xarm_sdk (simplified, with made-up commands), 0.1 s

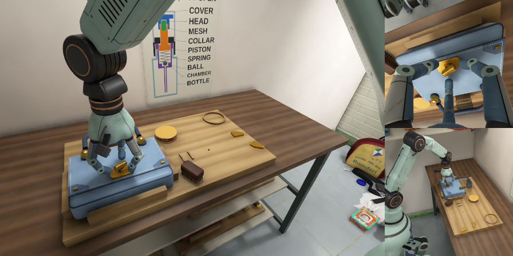R 395 263 119, 0 0 -100, 73 68 0, 43, tips 0 -30 146, 26 15 147, -26 15 146. Base. Camera 12 278 462, 73 -40 -56, -45 -89 4
arm.set_servo_cartesian([395.2, 262.9, 118.5, 180.0, 0.1, 132.8])
arm.set_gripper_position(260)
arm.move_thumb(0.0, -29.9, 146.4)
arm.move_index(25.7, 15.0, 146.5)
arm.move_middle(-25.6, 15.0, 146.3)
base.move(0.0, 0.0, 0.0)

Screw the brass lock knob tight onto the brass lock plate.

arm.set_servo_cartesian([395.1, 262.9, 118.5, 180.4, -0.2, 161.8])
arm.move_thumb(0.0, -29.7, 146.4)
arm.move_index(25.5, 15.0, 146.6)
arm.move_middle(-26.3, 15.0, 146.8)
